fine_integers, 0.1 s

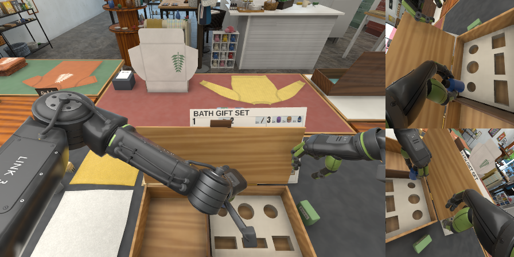R 382 -312 233, 1 1 -100, 71 70 1, 30, tips 15 24 124, 24 70 126, 6 69 125, -10 40 66, -21 39 59. L 351 -98 146, 18 14 -97, -60 80 0, 28, tips 16 -25 124, 24 -69 125, 6 -67 125, -10 -43 56, -22 -42 51. Base. Head 0 43. Camera 105 -4 644, 73 0 -68, 0 -100 0
38164,-31160,23287,12063,28931,160,3049,1485,2408,12445,2410,6976,12553,637,6936,12545,-966,3997,6557,-2107,3895,5924,35140,-9768,14587,-9279,27746,1083,2760,1586,-2548,12398,2435,-6903,12544,631,-6715,12485,-1009,-4336,5576,-2205,-4164,5063,0,0,0,3,7494

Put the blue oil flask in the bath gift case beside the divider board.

38152,-31124,23214,12061,28942,147,3073,1482,2345,12484,2406,6971,12555,636,6930,12549,-968,4002,6574,-2093,3953,5860,34945,-9868,11881,-9273,27751,1083,1314,1833,-4931,11679,2135,-5503,12144,545,-5655,12071,-1020,-4361,5561,-2148,-4169,5132,8,5,1,2,7487
